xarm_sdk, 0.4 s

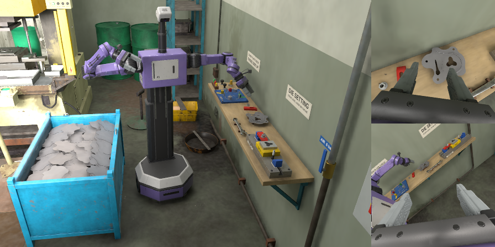R 354 -241 416, 36 82 -44, 80 -51 -31, 94. L 439 538 172, 45 49 -74, 74 -68 0, 60. Base. Camera 2260 -527 1018, -84 27 -47, 30 95 1
right.set_servo_cartesian([354.0, -240.9, 416.0, -144.9, -57.7, 26.6])
right.set_gripper_position(850)
left.set_servo_cartesian([439.4, 538.5, 172.5, -179.8, -42.2, 47.2])
left.set_gripper_position(542)
base.move(0.0, 0.0, 0.0)

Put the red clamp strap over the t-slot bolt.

right.set_servo_cartesian([356.6, -240.8, 415.3, -144.8, -57.5, 26.6])
left.set_servo_cartesian([441.6, 538.8, 171.2, -179.5, -42.0, 47.0])
base.move(-10.9, 0.0, 0.3)
